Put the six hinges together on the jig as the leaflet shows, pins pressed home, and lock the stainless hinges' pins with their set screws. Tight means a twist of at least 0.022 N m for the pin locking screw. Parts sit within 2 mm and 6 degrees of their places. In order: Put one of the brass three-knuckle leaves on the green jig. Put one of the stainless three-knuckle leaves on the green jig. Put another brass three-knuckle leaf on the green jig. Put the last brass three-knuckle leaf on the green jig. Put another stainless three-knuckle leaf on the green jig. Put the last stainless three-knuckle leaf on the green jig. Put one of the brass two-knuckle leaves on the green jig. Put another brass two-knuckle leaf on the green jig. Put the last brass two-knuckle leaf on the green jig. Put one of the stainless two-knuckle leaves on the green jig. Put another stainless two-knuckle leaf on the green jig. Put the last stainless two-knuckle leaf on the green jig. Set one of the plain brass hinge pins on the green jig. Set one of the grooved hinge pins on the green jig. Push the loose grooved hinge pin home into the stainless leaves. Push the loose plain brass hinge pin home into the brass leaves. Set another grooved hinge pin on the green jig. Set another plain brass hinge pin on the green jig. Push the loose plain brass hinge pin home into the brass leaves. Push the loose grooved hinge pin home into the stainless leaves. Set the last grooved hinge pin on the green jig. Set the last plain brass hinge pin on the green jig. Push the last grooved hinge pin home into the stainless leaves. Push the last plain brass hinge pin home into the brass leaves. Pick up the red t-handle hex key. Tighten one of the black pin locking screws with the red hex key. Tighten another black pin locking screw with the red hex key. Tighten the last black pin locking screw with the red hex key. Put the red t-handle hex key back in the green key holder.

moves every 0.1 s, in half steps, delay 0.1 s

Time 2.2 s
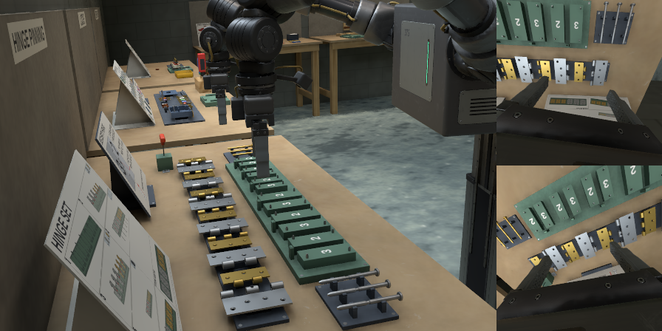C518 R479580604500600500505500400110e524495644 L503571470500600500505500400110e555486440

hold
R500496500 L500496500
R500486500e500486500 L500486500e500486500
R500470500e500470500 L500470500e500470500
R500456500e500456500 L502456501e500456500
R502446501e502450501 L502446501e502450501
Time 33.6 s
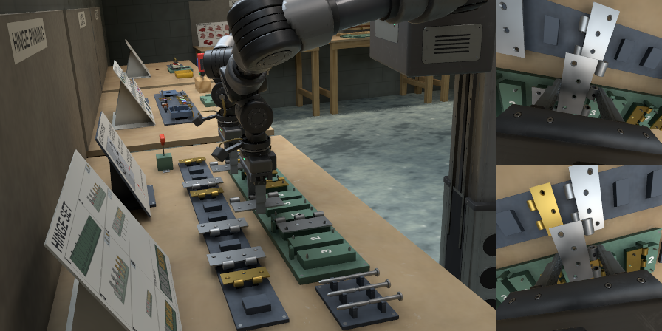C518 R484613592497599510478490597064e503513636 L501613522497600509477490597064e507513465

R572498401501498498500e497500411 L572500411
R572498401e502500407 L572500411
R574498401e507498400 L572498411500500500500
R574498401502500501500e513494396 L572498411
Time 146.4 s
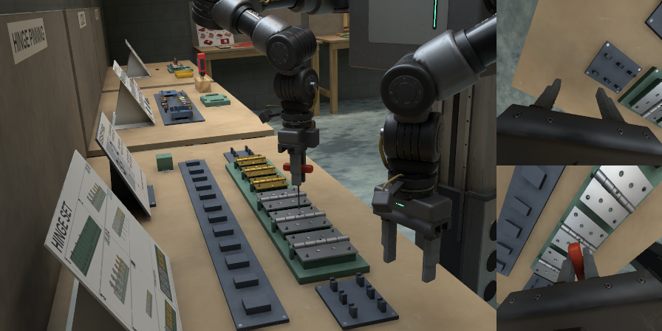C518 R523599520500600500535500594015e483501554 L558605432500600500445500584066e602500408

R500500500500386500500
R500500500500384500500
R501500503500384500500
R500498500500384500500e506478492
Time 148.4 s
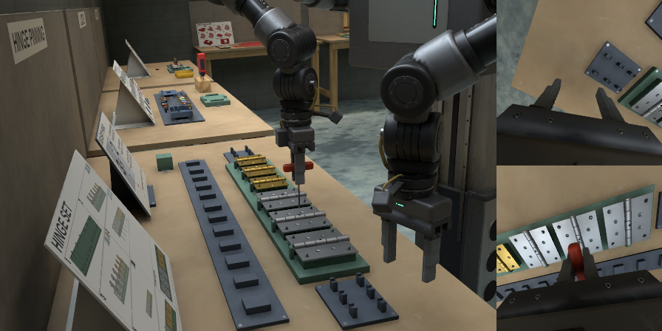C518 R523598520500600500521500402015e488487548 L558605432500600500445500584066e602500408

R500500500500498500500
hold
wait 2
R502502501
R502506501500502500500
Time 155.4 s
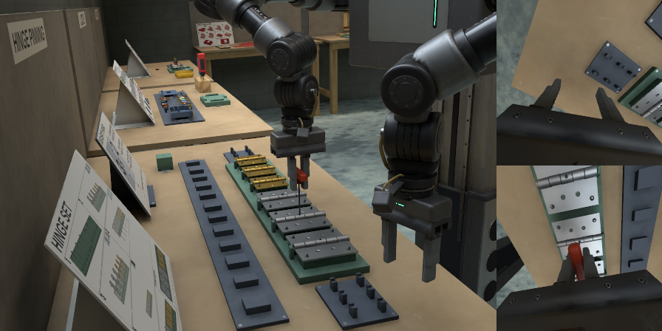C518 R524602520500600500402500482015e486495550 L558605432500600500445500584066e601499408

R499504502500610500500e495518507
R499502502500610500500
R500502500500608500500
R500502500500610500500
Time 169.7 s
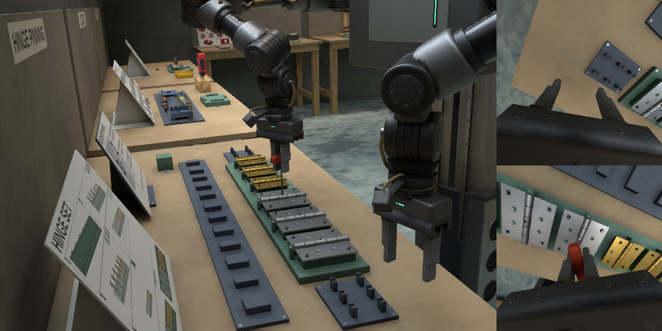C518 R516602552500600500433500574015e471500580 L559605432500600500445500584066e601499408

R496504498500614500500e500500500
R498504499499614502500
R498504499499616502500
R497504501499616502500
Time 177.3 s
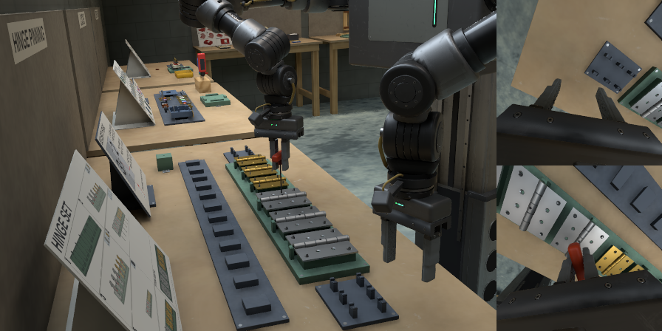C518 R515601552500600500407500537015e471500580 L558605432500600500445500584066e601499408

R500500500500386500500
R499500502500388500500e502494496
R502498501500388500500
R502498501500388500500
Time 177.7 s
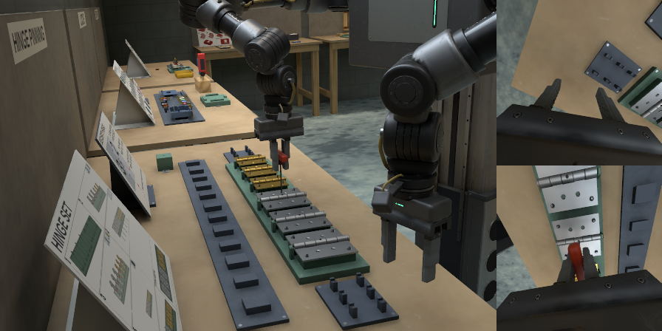C518 R515601552500600500408500461015e471500581 L558605432500600500445500584066e601499408

R502498501500388500500
R500500500500396500500
R500500500500430500500e498500499
hold
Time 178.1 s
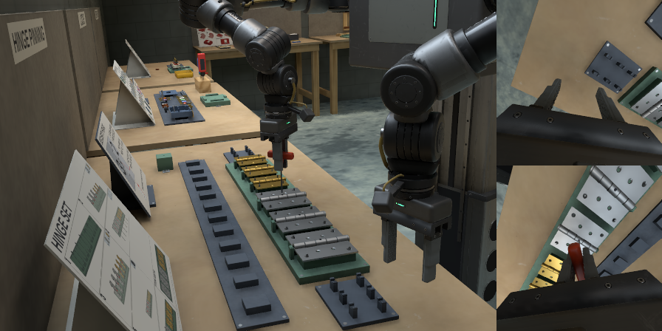C518 R515601552500600500457500409015e471500581 L558605432500600500445500584066e601499408

R500500500
R500500500500500500500
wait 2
R499502502500502500500
R499506502500504500500
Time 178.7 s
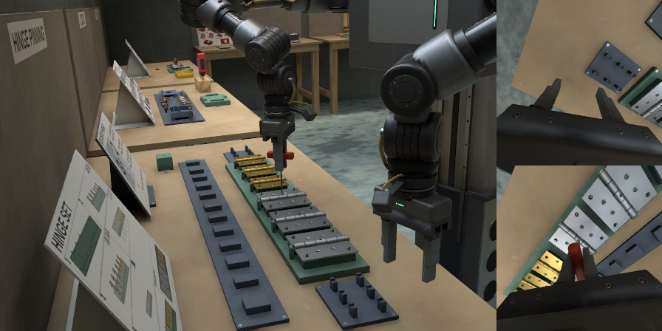C518 R515601552500600500463500407015e471500580 L558605432500600500445500584066e601499408

R500508500
R500510500500508500500
R500506500500542500500
R500504500500578500500e501500498
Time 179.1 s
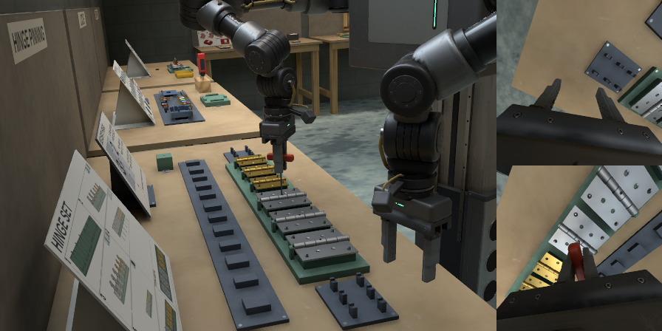C518 R515603552500600500458500409015e471501581 L558605432500600500445500584066e601499408

R500504500500602500500
R501504498500608500500
R501504498498610499500
R501504498498608499500e498504505
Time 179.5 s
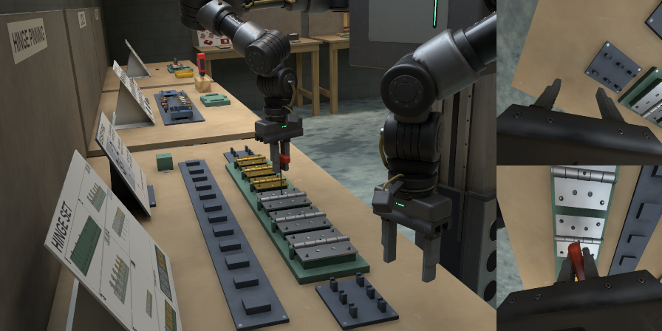C518 R515603552500600501410500456015e471501580 L558605432500600500445500584066e601499408

R501504498498608499500
R501504498500606500500
R499504497499608502500
R499504497497608501500e498504504
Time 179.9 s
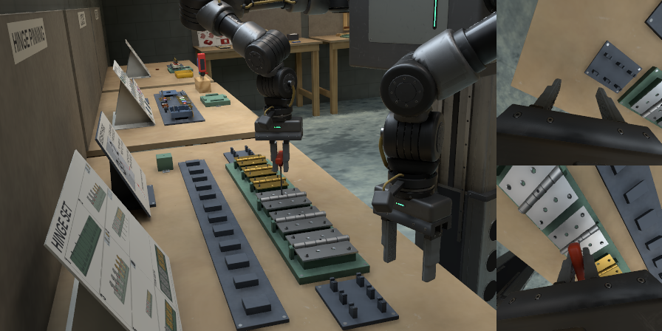C518 R515603553500600501404500527015e471502581 L558605432500600500445500584066e601499408

R499504497497608501500
R498504499500608500500
R498504499500608500500
R498504499499608502500e502502496
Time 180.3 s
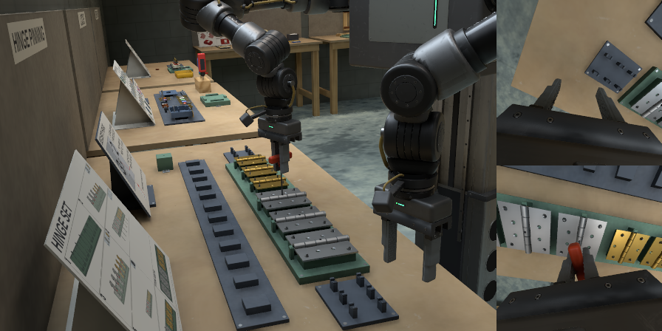C518 R515603552501600500447500585015e471502581 L559605432500600500445500584066e601499408

R498504499499608502500
R498504499499604502500
R496502498500588500500
R496500498500568500500
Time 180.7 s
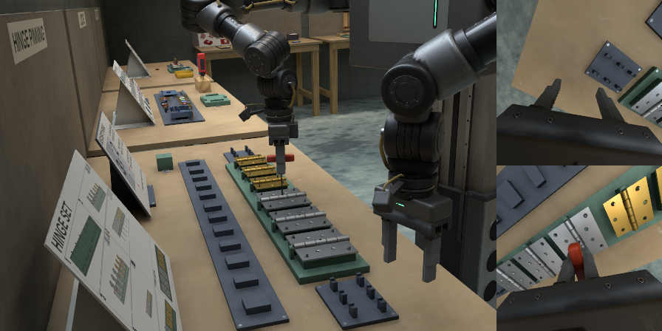C518 R515603552500600500517500599015e471503582 L559605432500600500445500584066e601499408

R498500499499558502500e500496496
R498500499501552503500
R498500499501534503500
hold
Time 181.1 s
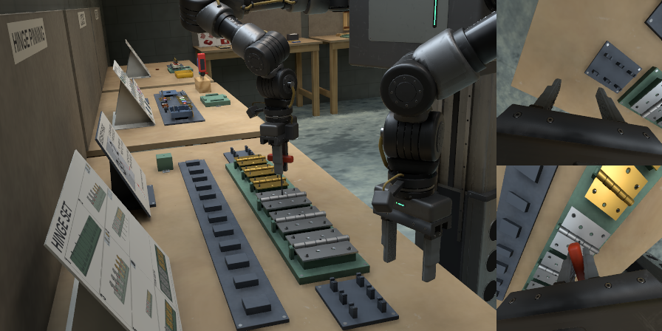C518 R515603552501600500553500585015e471503582 L558605432500600500445500584066e601499408

hold
hold
hold
R497500501499536502500
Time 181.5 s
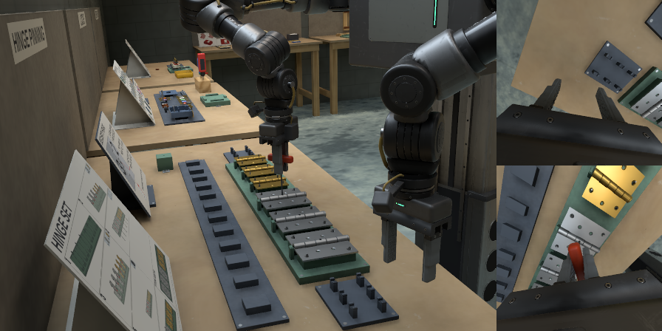C518 R515603552501600500556500583015e471503581 L558605432500600500445500584066e601499408

R497500501499574502500
R498500499500596500500
R498500499500594500500e502496496
R498500499500580500500
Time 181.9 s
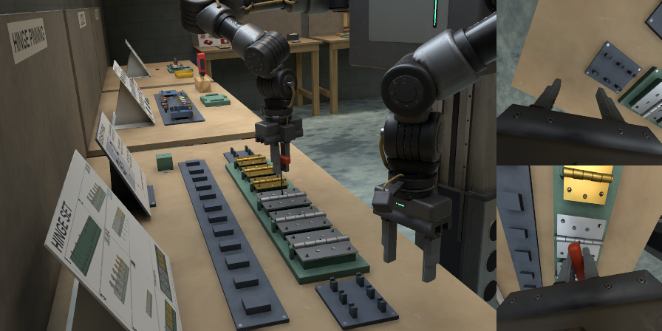C518 R515603552501600500588499548015e471504582 L558605432500600500445500584066e601499408

R498498499499564502500
R498498499501558503500
R498500499499552502500
R498500499499534502500
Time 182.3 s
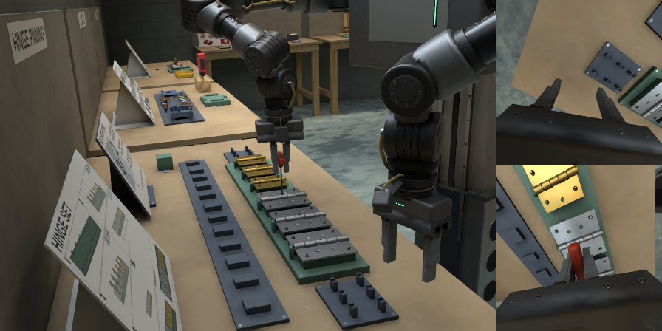C518 R515603552501600500600499504015e471503582 L558605432500600500445500584066e601499408

hold
hold
hold
R498498499499482502500
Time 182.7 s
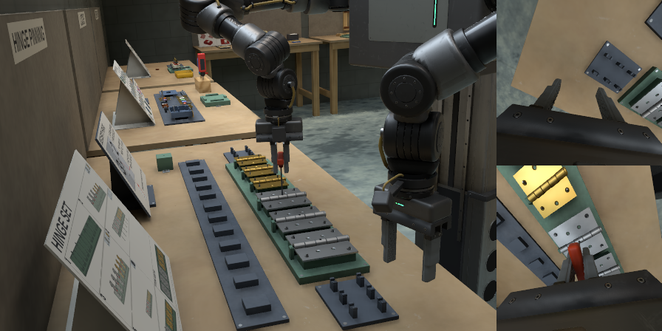C518 R515603552500600500600500493015e471504582 L558605432500600500445500584066e601499408

R498496499499470502500
R498490499499474502500
R497486501500480500500
R500488500500452500500
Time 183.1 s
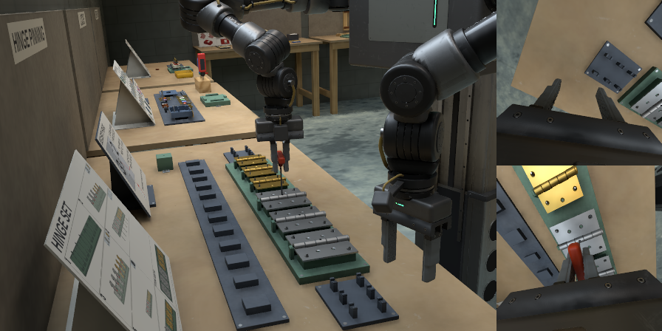C518 R515602552500600500600500508015e471503582 L558605432500600500445500584066e601499408

R502496501500414500500e499492497
R500500500500390500500
R500500500500386500500
R500500500500386500500
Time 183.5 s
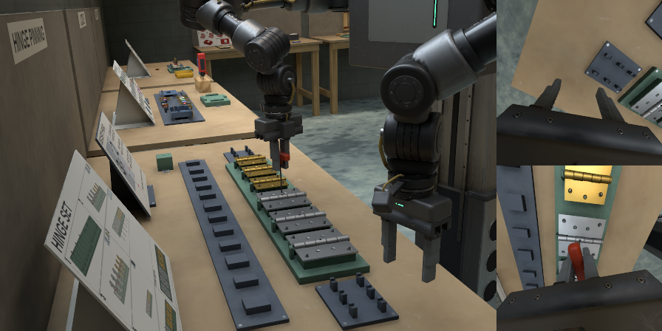C518 R515601552500600500579500562015e471501582 L558605432500600500445500584066e601499408

R499500502500384500500e500498500
R500500500500384500500
R500500500500384500500
R500498500499384502500e499496497
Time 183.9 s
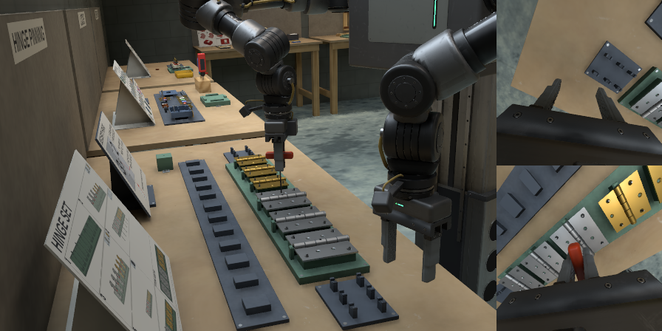C518 R515601552500600500511500599015e471501582 L558605432500600500445500584066e601499408

R500500500500384500500
R500500500500384500500
R500500500500382500500e498496499
R502498501498384499500
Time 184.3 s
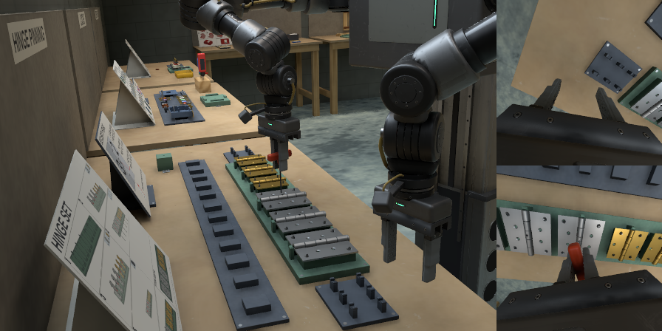C518 R515601552500600500436500577015e471501581 L558605432500600500445500584066e601499408

R502500501498384499500
R500500500500384500500
R500500500500390500500e502496496
R500500500500428500500
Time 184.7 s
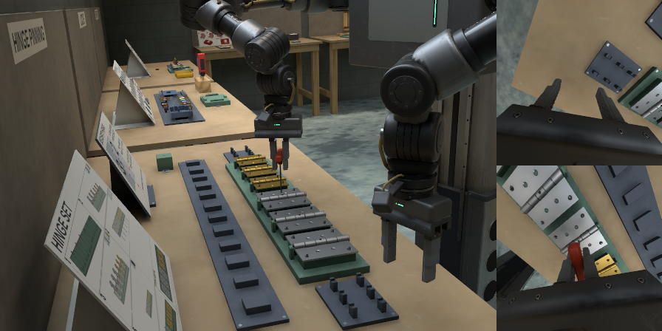C518 R515601552500600500400500508015e471501582 L558605432500600500445500584066e601499408

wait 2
R500498500500500500500
hold
R500500500
R502504501500504500500
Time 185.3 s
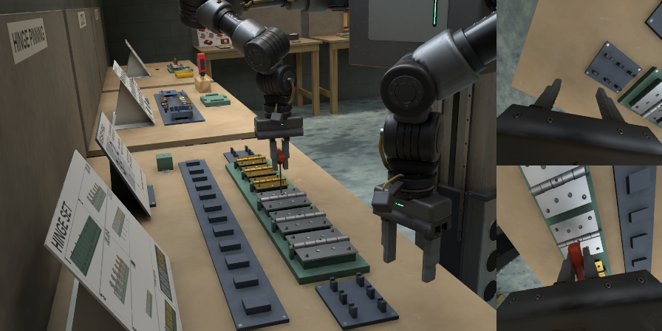C518 R515601552500600500401500486015e471501581 L558605432500600500445500584066e601499408

R503508499
R500510500
R500510500500518500500
R500506500500548500500
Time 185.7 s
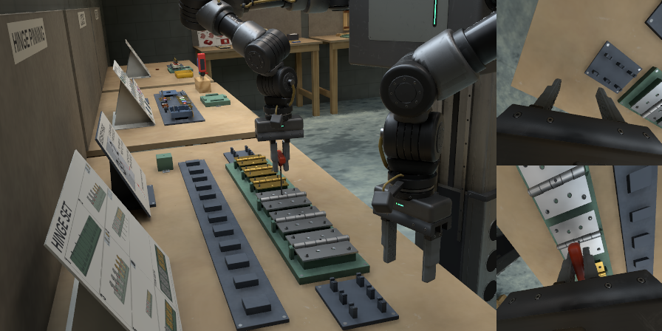C518 R515602552500600500401500488015e471502581 L558605432500600500445500584066e601499408

R500504500500572500500
R500504500500580500500
R500504500500582500500
R500504500498584499500e499500502
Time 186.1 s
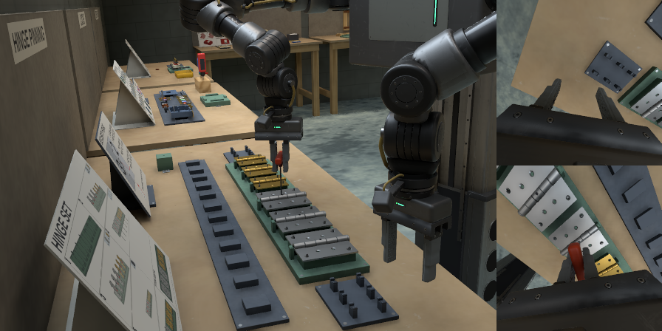C518 R515603552500600500404500528015e471503581 L558605432500600500445500584066e601499408

R500504500498578499500
R500504500500568500500
R500504500500560500500
R500504500500556500500
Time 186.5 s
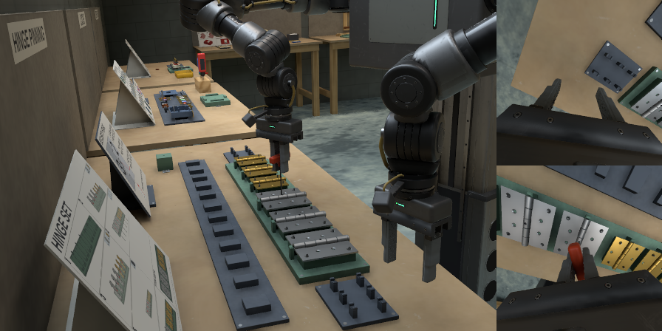C518 R515603552500600500431500572015e471502581 L559605432500600500445500584066e601499408

R500504500500546500500
hold
R499504502500508500500
hold
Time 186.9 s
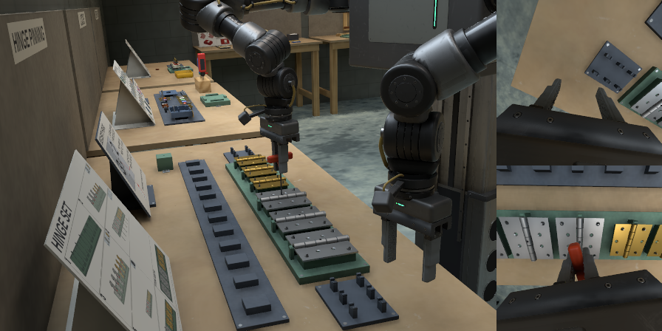C518 R515603552500600500455500589015e471503581 L558605432500600500445500584066e601499408

hold
R499498502
R499490502
R500484500
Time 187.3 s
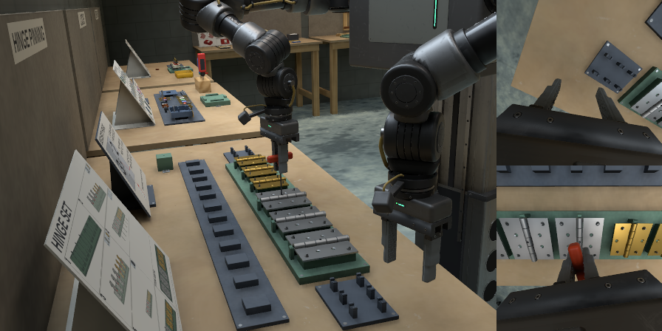C518 R515603552500600500456500590015e471503582 L558605432500600500445500584066e601499408

R500482500500496500500
R500488500500484500500
R500494500500466500500
R502498501500438500500
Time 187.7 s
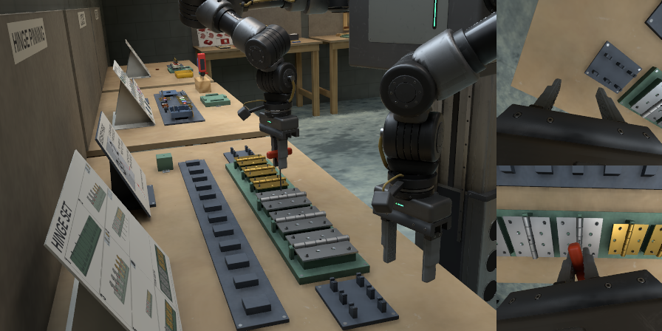C518 R515600552500600500452500588015e471500582 L558605432500600500445500584066e601499408

R502498501500412500500e499494497
R500498500500396500500
R500498500500392500500
R502500501500388500500
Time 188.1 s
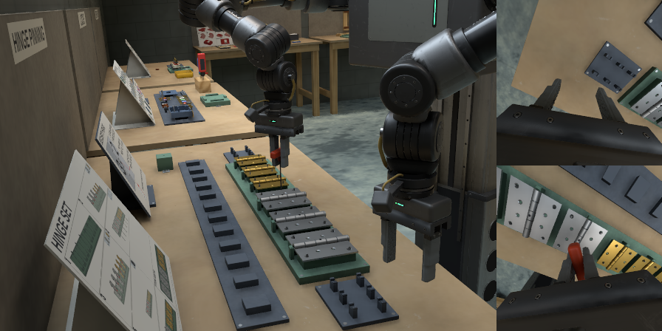C518 R515599552500600500414500550015e471500581 L558605432500600500445500584066e601499408

R500498500500388500500e500498500
R500498500500388500500
R500498500500390500500
R502498501500388500500e498496499
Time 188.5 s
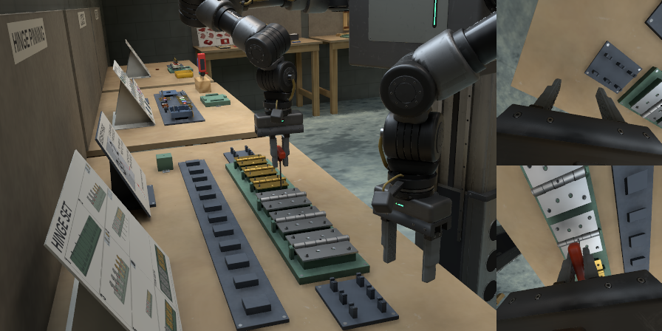C518 R515599552500600500403500476015e471500582 L558605432500600500445500584066e601499408

R502498501500388500500
R500498500500388500500
R500500500500390500500
R500498500500392500500e500498500
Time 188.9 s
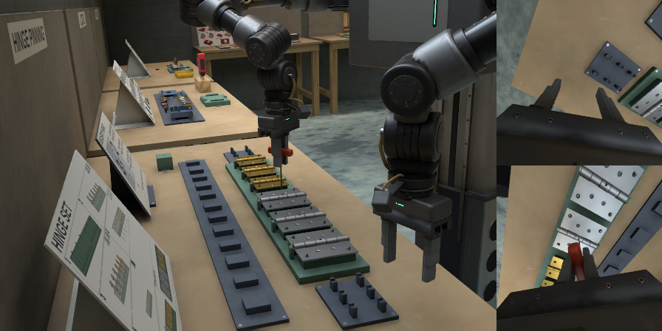C518 R515599552500600500447500415015e471500582 L558605432500600500445500584066e601499408

R502498501500396500500
R502498501500418500500
R500498500500446500500
R500500500500472500500
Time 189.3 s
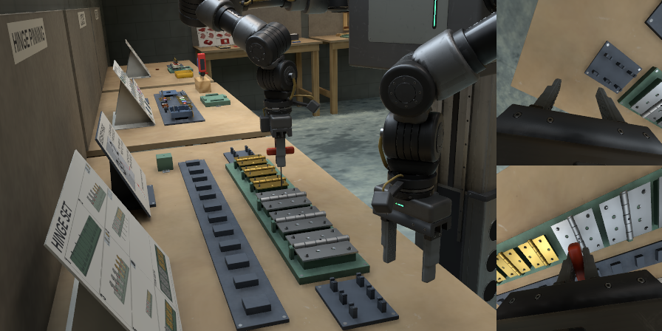C518 R515598552500600500512500401015e471500582 L558605432500600500445500584066e601499408

hold
hold
hold
hold
R502504501
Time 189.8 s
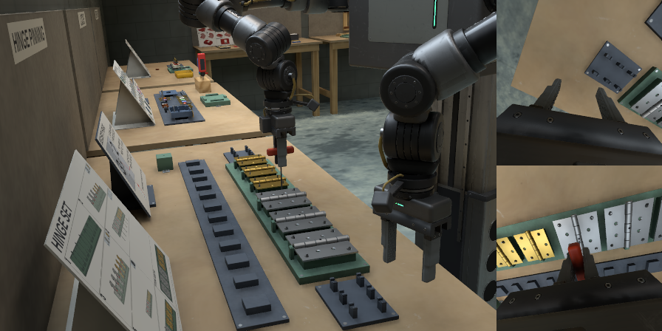C518 R515599552500600500524500403015e471500582 L558605432500600500445500584066e601499408

R502506501500502500500
R501506503500506500500
R500504500500512500500
R500504500500520500500
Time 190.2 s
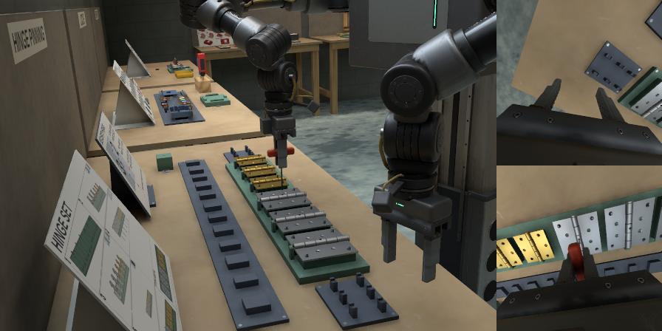C518 R516599552500600500523500403015e471501582 L558605432500600500445500584066e601499408

R500506500500528500500e502500496
R502506501500530500500
R500506500500526500500
R500506500500516500500
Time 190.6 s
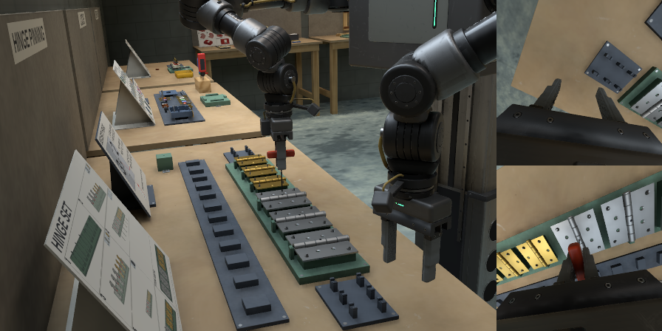C518 R516601552500600500506500400015e471501581 L558605432500600500445500584066e601499408

R500508500500508500500
R502510501
R502510501500502500500
R500508500500502500500
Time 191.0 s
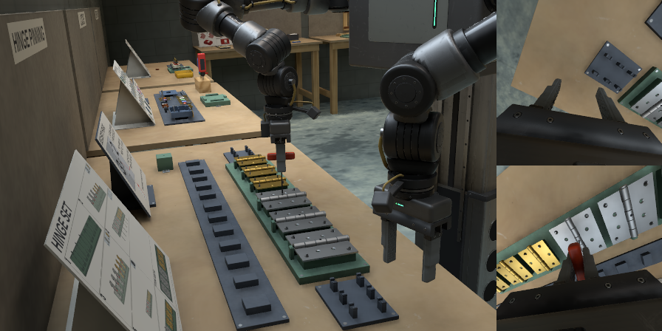C518 R516602552500600500498500400015e471503581 L558605432500600500445500584066e601499408

R500504500500508500500
R500500500500524500500
R500498500500542500500
R500500500500552500500
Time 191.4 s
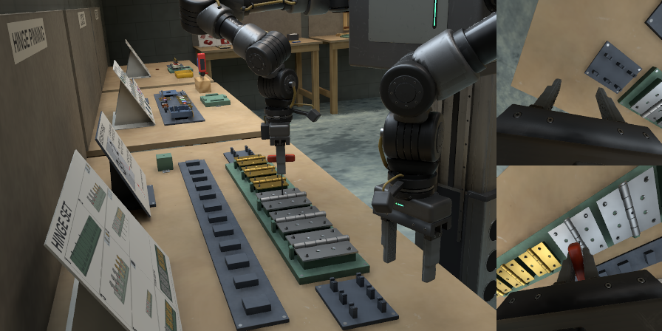C518 R516603552500600500491500400015e471504581 L558605432500600500445500584066e601499408

R500500500500552500500
R500500500500534500500
hold
hold
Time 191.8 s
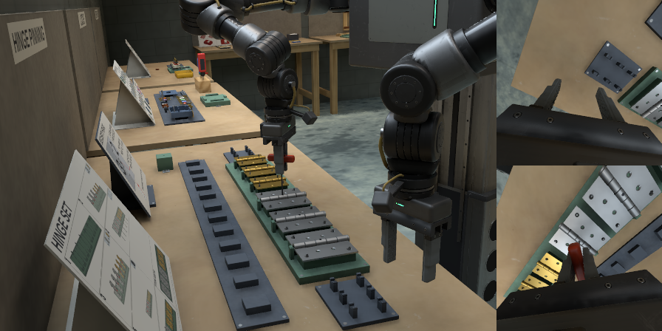C518 R516603552500600500460500408015e471504582 L558605432500600500445500584066e601499408

hold
R500500500499502502500
R500500500499508502500
R500500500500524500500
R500500500500542500500e501498498
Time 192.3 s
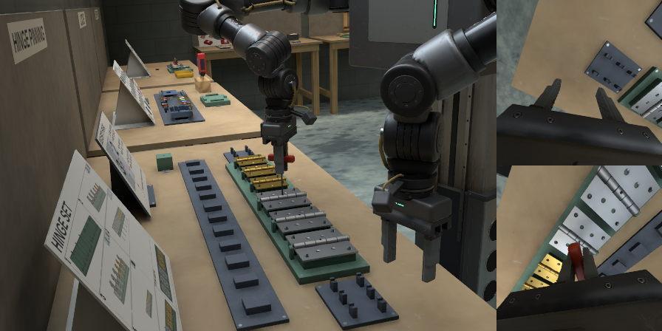C518 R516603552500600500457500410015e471505582 L558605432500600500445500584066e601499408

R500500500500552500500
R500500500499552502500
R500500500500486500500
hold
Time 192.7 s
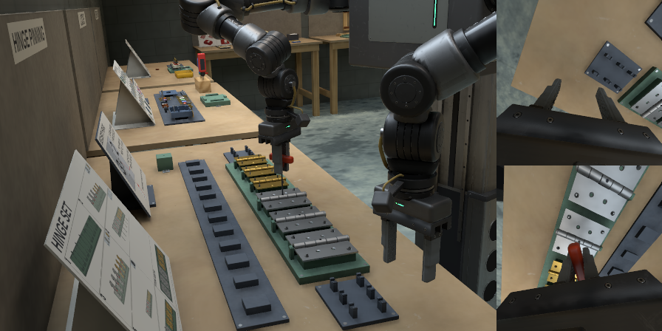C518 R516603552500600500432500427015e471504581 L558605432500600500445500584066e601499408

R500500500500480500500
hold
hold
hold
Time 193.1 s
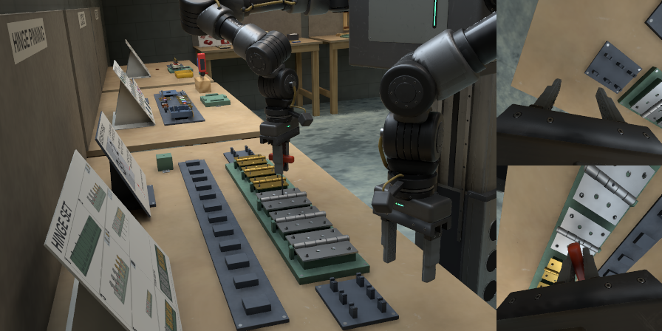C518 R516603552500600500444500417015e471505582 L558605432500600500445500584066e601499408

hold
R500500500500474500500
R500500500500450500500
R500500500498456499500
R500498500
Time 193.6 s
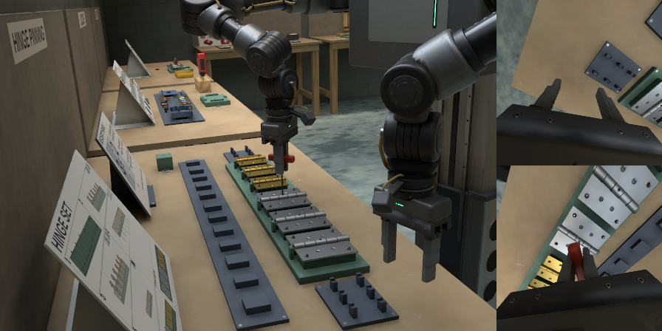C518 R516603552500600500458500409015e471505582 L558605432500600500445500584066e601499408

R500494500500496500500
R500490500
R500488500
R500488500
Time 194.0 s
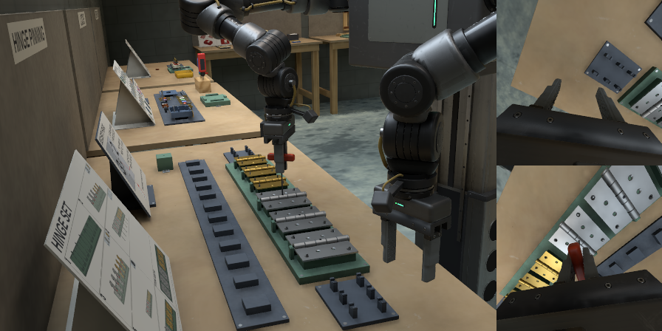C518 R516602552500600500466500406015e471504582 L558605432500600500445500584066e601499408

hold
hold
hold
R495486507500506500500
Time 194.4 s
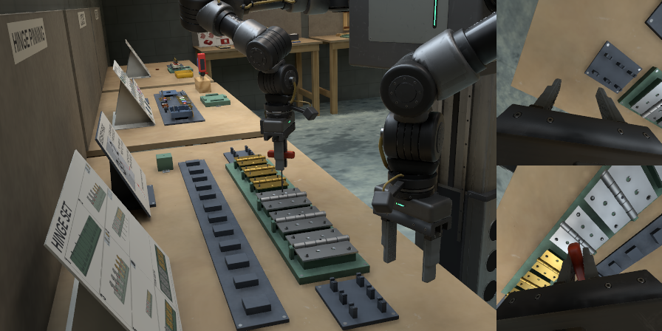C518 R516601552500600500466500406015e471503582 L558605432500600500445500584066e601499408

R485474520500520500500e490470528
R457478549500556500500
R430490580500592500500
R412498601500612500500e489486668
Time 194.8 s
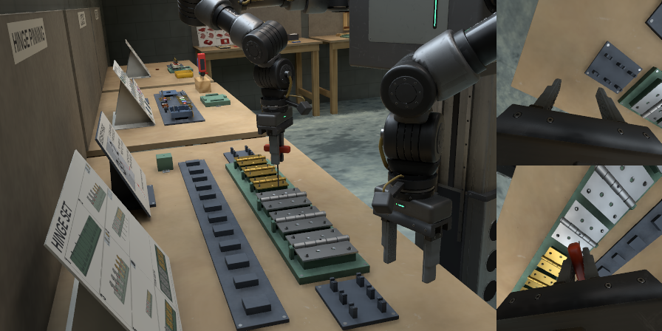C518 R512597556500600500450500413015e469499589 L559605432500600500445500584066e601499408

R407502608500618500500e505484677
R408502606500620500500e520502677
R410500605500618500500e534510670
R410500605502618501500
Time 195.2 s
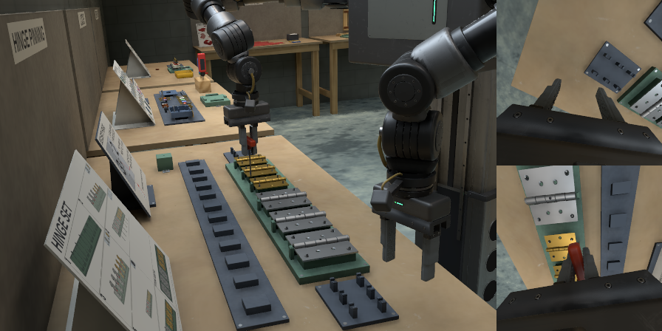C518 R494597577501600500403501475015e470497623 L558605432500600500445500584066e601499408

R407496601502618501500
R408500604502618501500
R408502606501620503500
R408502606501620503500
